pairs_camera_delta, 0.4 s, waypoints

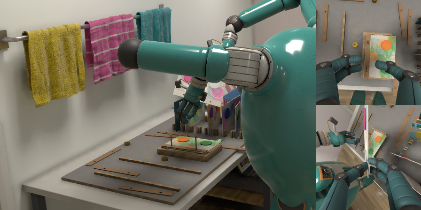R 238 -122 1844, -32 89 -32, -6 32 94, 0, tips 0 -7 144, 12 6 146, -12 5 146. L 101 56 1698, -26 86 44, 54 -25 81, 27, tips 0 23 130, 12 -21 131, -12 -21 131. Base. Camera 655, -7 -96 -26

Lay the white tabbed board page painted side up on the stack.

R: position x=-6 y=+87 z=-25 rotation rx=-24.3 ry=+20.9 rz=-4.6 grip=+1 thumb thumb_x=+0 thumb_y=+23 thumb_z=-14 index index_x=+0 index_y=-19 index_z=-10 middle middle_x=+0 middle_y=-18 middle_z=-10 | L: position x=+0 y=+0 z=+0 grip=+1 thumb thumb_x=+0 thumb_y=+0 thumb_z=+0 index index_x=+0 index_y=+0 index_z=+0 middle middle_x=+0 middle_y=+0 middle_z=+0 | base forward=+0 left=+0 turn_left=+0.0
